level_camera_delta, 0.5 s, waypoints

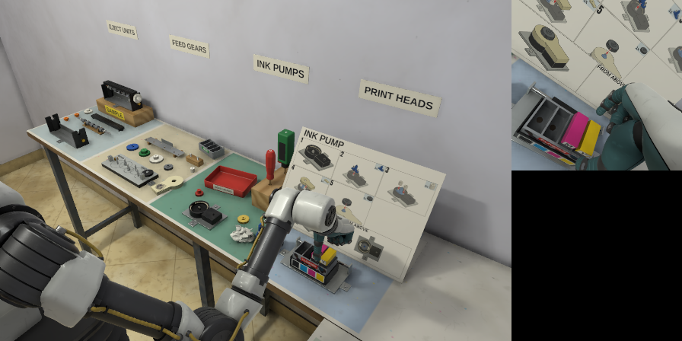R 167 701 696, -1 100 0, 63 1 77, 42, tips 15 8 125, 15 87 125, 6 43 74, -10 40 66, -21 39 60. Base. Camera 803, -1 55 83, 100 2 0

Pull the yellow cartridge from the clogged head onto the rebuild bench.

R506526496500500500500i500500500m500500499r500500499l500500500 B500500500
